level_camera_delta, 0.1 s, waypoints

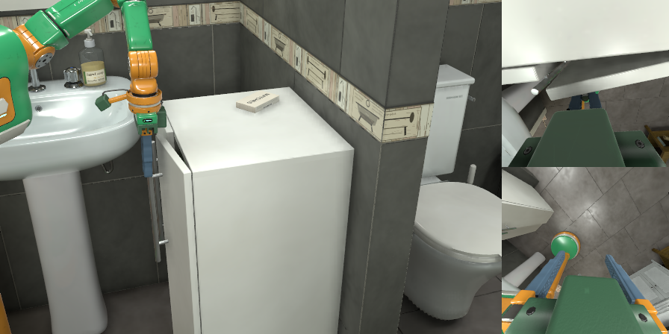R -409 358 616, 0 100 0, -47 0 -88, 80. L -221 570 1058, -5 100 -1, 28 0 -96, 12. Camera 1456, 0 47 88, 100 0 0

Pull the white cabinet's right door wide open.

R500500500 L497500498500497499488
